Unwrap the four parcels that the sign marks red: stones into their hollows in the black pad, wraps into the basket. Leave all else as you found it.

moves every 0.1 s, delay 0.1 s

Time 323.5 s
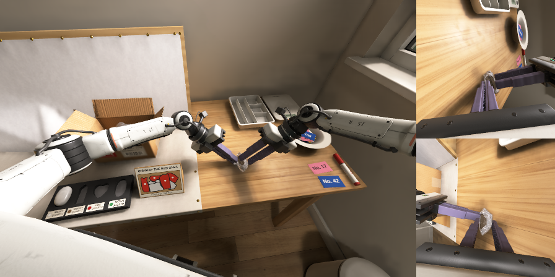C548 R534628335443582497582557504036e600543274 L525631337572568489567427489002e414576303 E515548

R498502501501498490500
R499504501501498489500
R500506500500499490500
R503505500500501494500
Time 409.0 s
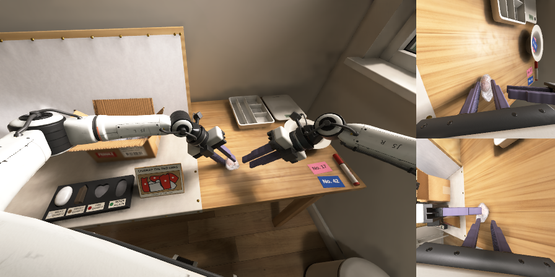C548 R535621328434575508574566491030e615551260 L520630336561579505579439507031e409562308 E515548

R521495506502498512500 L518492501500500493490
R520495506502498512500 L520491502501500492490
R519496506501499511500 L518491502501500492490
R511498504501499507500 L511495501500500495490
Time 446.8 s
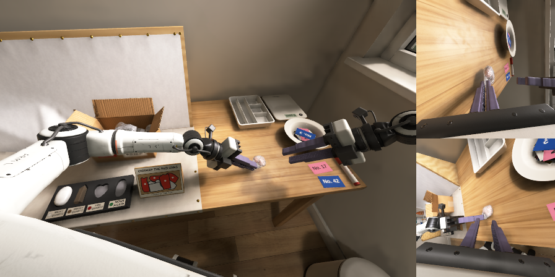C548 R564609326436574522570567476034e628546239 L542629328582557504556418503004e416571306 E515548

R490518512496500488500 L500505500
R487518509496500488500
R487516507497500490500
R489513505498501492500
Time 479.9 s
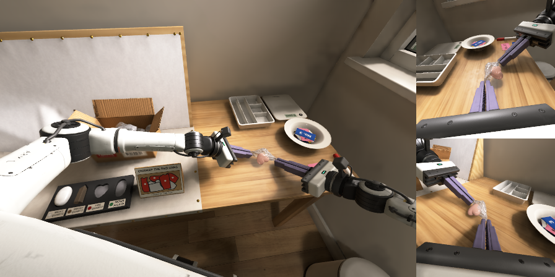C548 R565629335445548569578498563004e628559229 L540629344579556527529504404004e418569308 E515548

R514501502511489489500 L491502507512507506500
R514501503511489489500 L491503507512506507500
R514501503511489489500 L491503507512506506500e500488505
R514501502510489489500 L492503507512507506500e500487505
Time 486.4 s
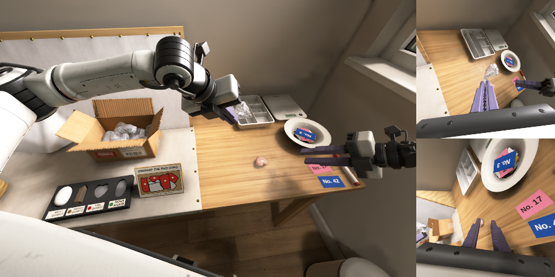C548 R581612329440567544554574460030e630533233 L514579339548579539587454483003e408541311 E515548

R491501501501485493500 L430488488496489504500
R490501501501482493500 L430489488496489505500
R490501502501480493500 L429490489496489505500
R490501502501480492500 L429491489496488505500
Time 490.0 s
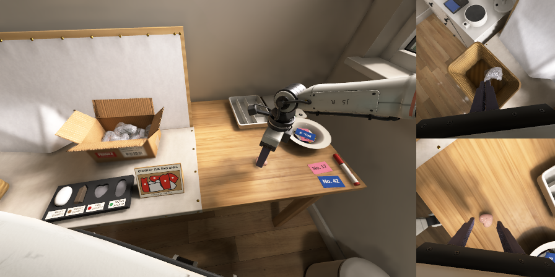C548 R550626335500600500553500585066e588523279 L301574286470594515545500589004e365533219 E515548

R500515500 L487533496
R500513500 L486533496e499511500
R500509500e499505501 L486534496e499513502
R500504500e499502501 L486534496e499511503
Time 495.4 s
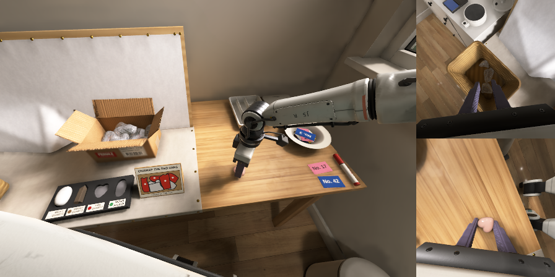C548 R529633327500600500455500411044e575522284 L304573287470594516546500589034e365533218 E515548

L560498518498509499500e502503493
L570499521497510498500e500503499
L574500521497510498500e498502506
L575500521497511498500e498493508
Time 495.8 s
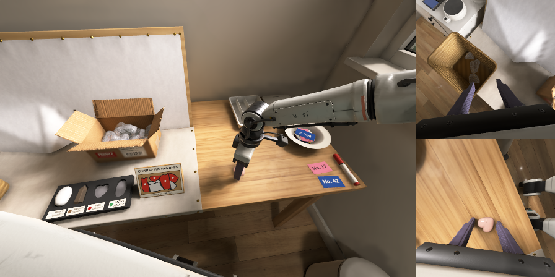C548 R529633327500600500455500411062e574523284 L331573295473595516558503582064e366534216 E515548

L576501520497511497500e497488512
R500498500 L576503518497511497500e496488520
R500490501 L576504517497512497500e495488525
R501481500500499500496 L577505515496513497500
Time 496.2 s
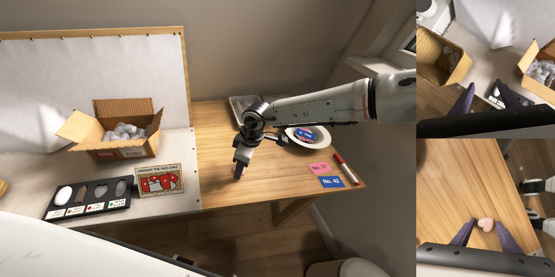C548 R529632327500600500455500411062e575522284 L364573304477596516570505571064e365530221 E515548

R503476500502496501500 L577506513496513497500
R507477500505490502500 L577508512496513497500
R512483501509482505500 L578509511496513497500
R516489501512475507500 L578509509496514497500
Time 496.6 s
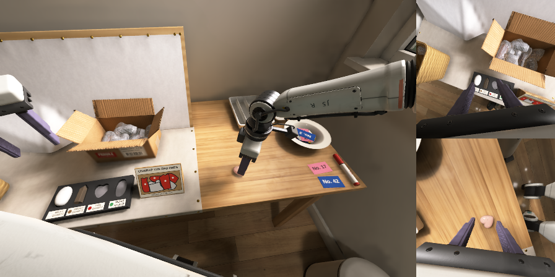C548 R531622327497600506465505406058e579516281 L397577310483598514583506555064e362529241 E515548

R518491500514472508496 L577509509497514497500
R518491499514471508500 L577510509497513497500
R517492500514471507496e551518469 L577510509496513497500e542518577
R517493500514472507500e549526467 L577511509496513497500e547502567
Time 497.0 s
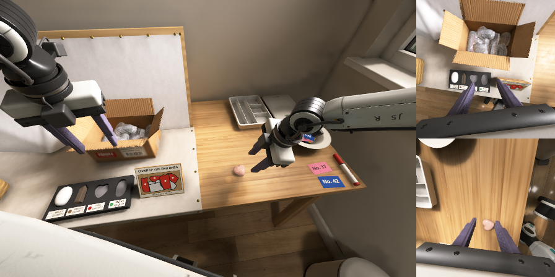C548 R539618327479595522505523403050e598514271 L431581314489599512593506537064e370539276 E515548

R518494499514472508496e543526465 L577511509497513498500e549486556
R519495499515471508500e521514480 L576513509497514497500e552478547
R518497498515471507496e532538465 L575515510497513497500e555486540
R518496499516471507500e533560461 L574517510497513497500e561498535
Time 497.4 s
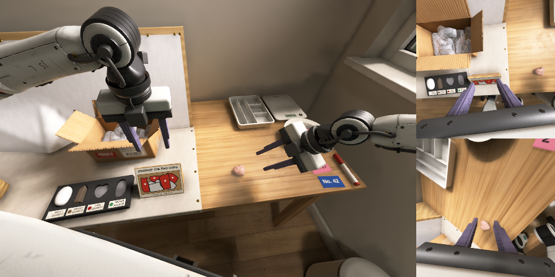C548 R546616327457586528541546421042e616522257 L464586318493599508598505517064e393535302 E515548

R523499497515471507496e520552468 L575518510496513497500
R520498497515471507500 L574519511497513497500
R519499496515471507496 L574521511497513496500
R519498496514471508500 L572524510497513496500
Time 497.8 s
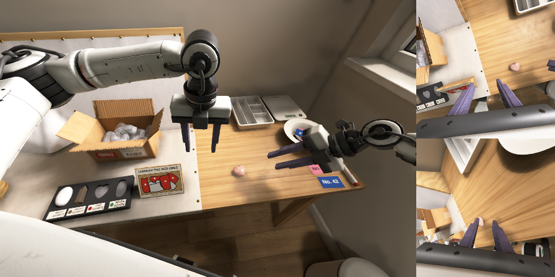C548 R556615325437574522562565456034e626544244 L497595322496600503600504498064e421536316 E515548

R517498496513474507496 L561529509498510497500
R513499497511479505500 L548535508499507498500
R507499498507488503496 L536537507
L526538505
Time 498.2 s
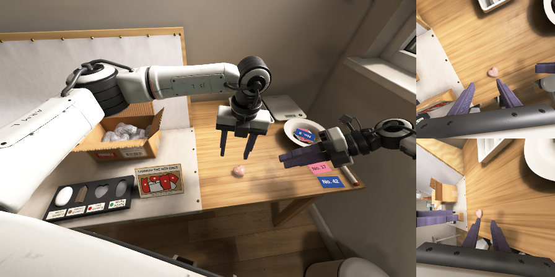C548 R562614324424564510564576490026e624552245 L521608326498600499599502485064e446542317 E515548

L519535504
L514530504
L507517502
hold
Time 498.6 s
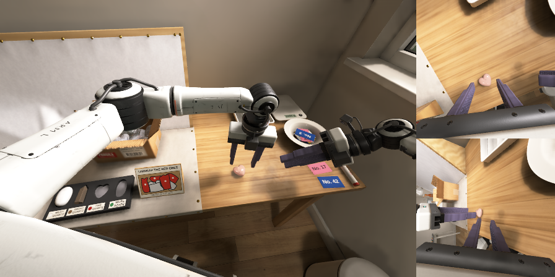C548 R563614324424564510563577492026e624552245 L529622327499600500599501485064e455549315 E515548

L500500501
hold
L500502500500501499496
L498510499500502499500
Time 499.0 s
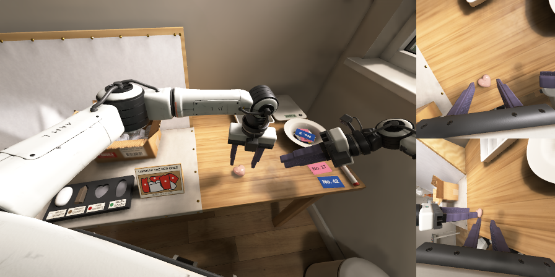C548 R563614324424564510564577492026e624552245 L529622327500600500599500484064e456550315 E515548

L496518499500503500500
L496518499
L498515500500501500500
L500513500
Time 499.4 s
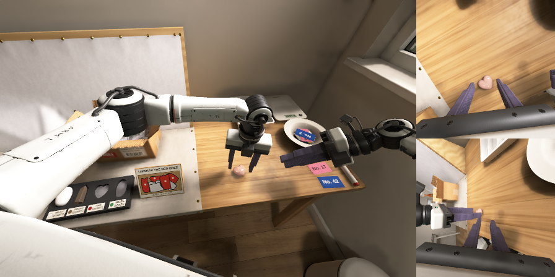C548 R563614324424564510564577492026e624552245 L528629327500600500598500481064e454553315 E515548

L500512500
L500507500
hold
hold
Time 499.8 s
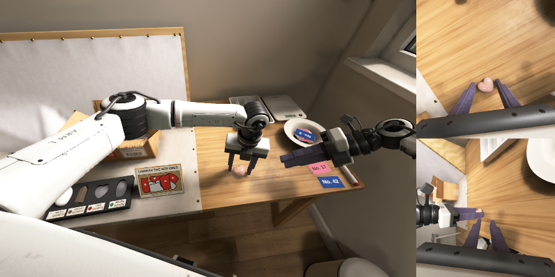C548 R563614324424564510564577492026e624552245 L528633327500600500598500481060e454556314 E515548

hold
hold
L500500500500500500496
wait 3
L500500500500500500496
hold
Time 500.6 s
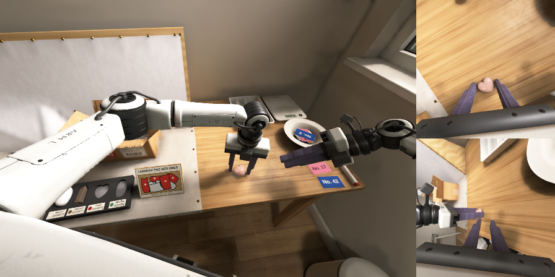C548 R563614324424564510564577492026e624552245 L528633327500600500598500481053e454556314 E515548

L500500500500500500496
hold
L500500500500500500496
hold
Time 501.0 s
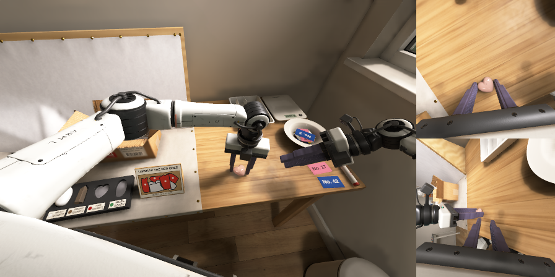C548 R563614324424564510564577492026e624552245 L528633327500600500598500481045e454556314 E515548

L500500500500500500496
hold
L500500500500500500496
hold
L500500500500500500505
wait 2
L500492500
L498481499
L489466497500501500500
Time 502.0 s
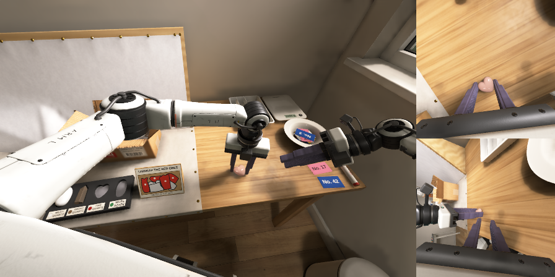C548 R563614324424564510564577492026e624552245 L528632327500600500598500481045e454555314 E515548

L479453494
L472447493499502500500
L467448492499502501500
L459454490499502501500
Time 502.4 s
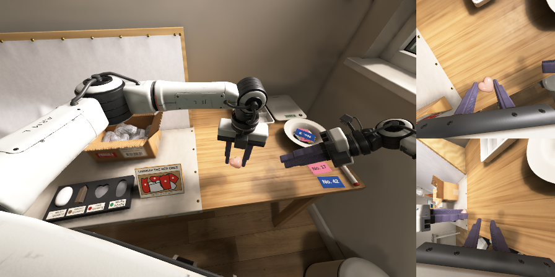C548 R563614324424564510564577492026e624552245 L520613325501600501598499479045e445546317 E515548

L452463489499503501500
L444476489499503501500
L439488489499503501500
L437496489
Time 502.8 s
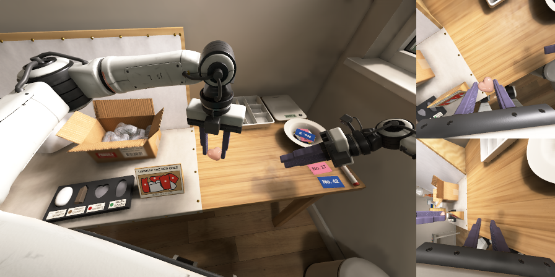C548 R563614324424564510563577492026e624552245 L500597320501600501597499475045e425539317 E515548

L437500489499502501500
L437500489499503501500
L437500489499503501500
L437501489500503501500
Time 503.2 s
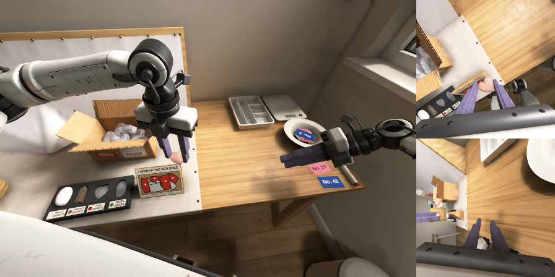C548 R563614324424564510563577492026e624552245 L472596315501600500596499472045e398539306 E515548

L437501489500503501500
L436501489499502501500
L437501489499502501500
L438505490499503501500
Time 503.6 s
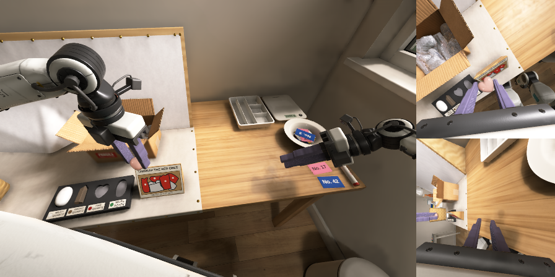C548 R563614324424564510563577492026e624552245 L445596310501600500595499468045e375539283 E515548

L439511491500503501500e474495435
L445524493500502501500e482496442
L453536495500502500500e491496455
L464544497500502500500e496496471
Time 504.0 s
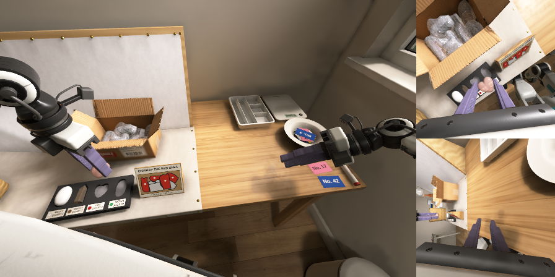C548 R563613324424564510564577492026e624552245 L419601306500600500593500465045e363535255 E515548

L474546499500502501500
L486538499
L495526500
L499513500501500500500
